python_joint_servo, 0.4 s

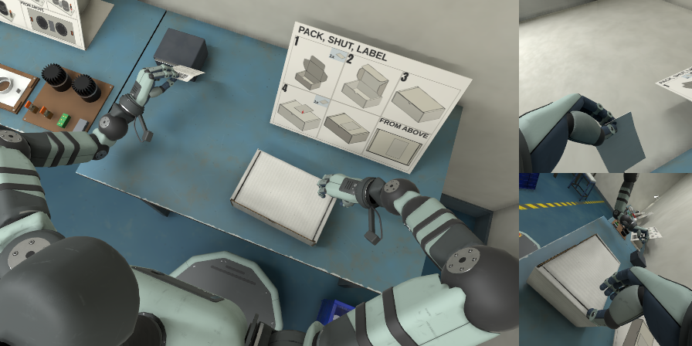R joints 139 30 -4 114 -20 -27 -96, 423 -213 932, 1 0 -100, 15 99 1, 35, tips 13 15 104, 17 63 105, 3 63 105, -10 64 103. L joints 68 58 54 85 -72 1 -81, 576 269 962, 78 -54 -33, -43 -7 -90, 0, tips 13 -35 103, 19 -43 105, 6 -42 105, -8 -36 48. Torso joints 745. Base. Camera 173 -127 1777, 28 11 -95, 36 -93 -1
right.servo_j([2.424, 0.517, -0.078, 1.996, -0.348, -0.468, -1.676])
right.gripper.move(0.035)
right.move_thumb(0.013, 0.015, 0.104)
right.move_index(0.017, 0.063, 0.105)
right.move_middle(0.003, 0.063, 0.105)
right.move_ring(-0.010, 0.064, 0.103)
left.servo_j([1.179, 1.013, 0.947, 1.489, -1.262, 0.014, -1.422])
left.gripper.move(0.000)
left.move_thumb(0.013, -0.035, 0.103)
left.move_index(0.019, -0.043, 0.105)
left.move_middle(0.006, -0.042, 0.105)
left.move_ring(-0.008, -0.036, 0.048)
torso.move(0.745)
base.move(0.000, 0.000, 0.000)

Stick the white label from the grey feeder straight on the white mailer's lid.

right.servo_j([2.422, 0.517, -0.077, 1.995, -0.348, -0.467, -1.677])
left.servo_j([1.089, 0.992, 1.008, 1.822, -1.293, 0.083, -1.795])
left.move_thumb(0.015, -0.050, 0.097)
left.move_index(0.018, -0.035, 0.102)
left.move_middle(0.005, -0.034, 0.101)
